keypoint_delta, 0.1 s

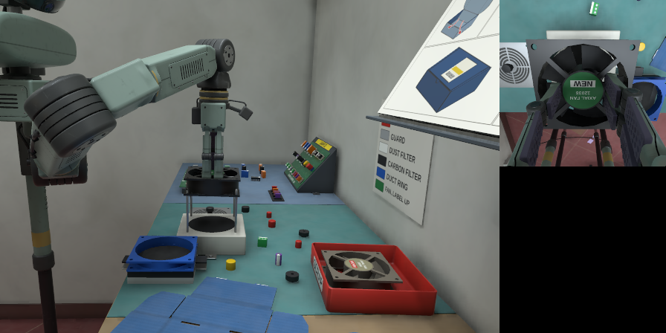R -77 188 858, 0 100 0, 7 0 -100, 53. Base. Camera 366, 1 21 98, 100 -3 0

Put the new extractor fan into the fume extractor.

R501521500499501489497501511 B500500500
